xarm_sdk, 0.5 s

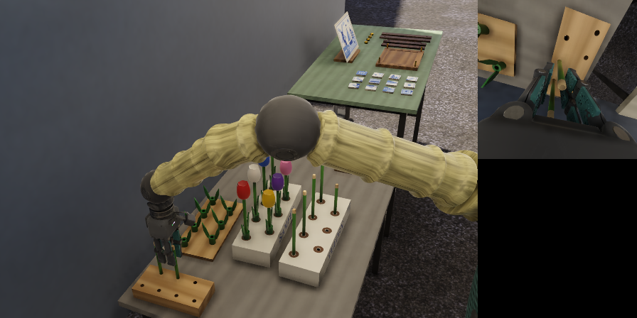R 835 -422 122, 0 0 -100, 41 91 0, 25. Base. Camera 619 574 1043, 1 -85 -53, -100 3 -5
arm.set_servo_cartesian([835.1, -421.7, 121.9, 179.9, -0.1, 155.9])
arm.set_gripper_position(186)
base.move(0.0, 0.0, 0.0)

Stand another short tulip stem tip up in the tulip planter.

arm.set_servo_cartesian([835.4, -421.2, 121.9, 179.9, -0.2, 155.9])
arm.set_gripper_position(0)
